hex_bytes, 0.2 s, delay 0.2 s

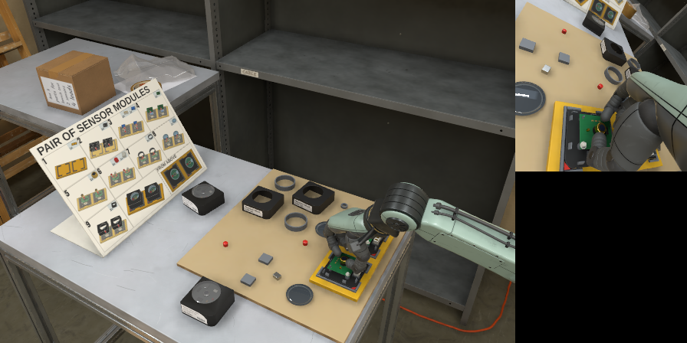R 164 786 760, 1 100 0, -49 1 87, 11, tips 22 35 129, 23 77 131, 8 53 84, -14 48 76. Base. Camera 829, -2 58 82, 100 3 0

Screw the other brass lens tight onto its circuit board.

8078058077F87FC54DE978008008008008008008008008008007FF80E800800800
